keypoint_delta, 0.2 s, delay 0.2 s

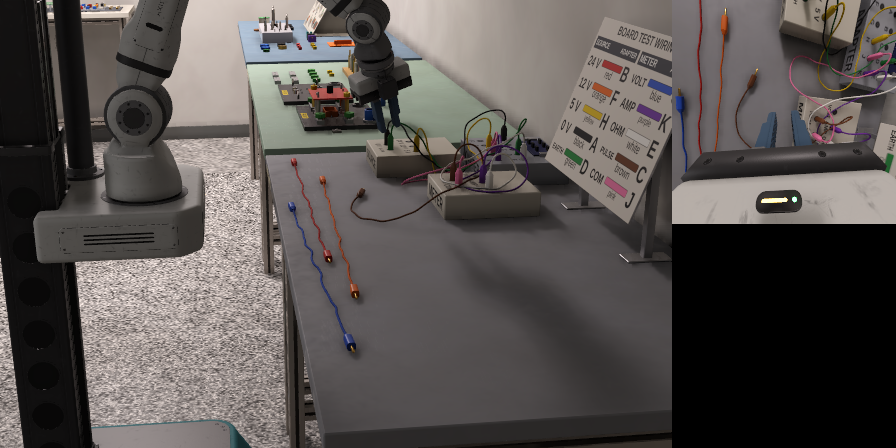R 101 422 1881, 19 93 31, 90 -30 32, 20. Base. Camera 590, 0 32 95, 100 1 0

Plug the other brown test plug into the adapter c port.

R470541476488480551493484533 B500500500
